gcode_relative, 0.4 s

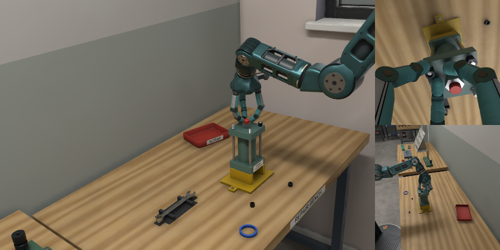R 517 205 211, 1 0 -100, -97 26 -1, 22, tips 0 -22 153, 15 9 152, -15 9 152. Base. Camera -562 748 729, 87 -28 -41, -33 -94 -7

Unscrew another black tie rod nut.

G91 G1 X9.5 Y0.1 Z1.9 A0.0 B0.0 C0.0 S19.4
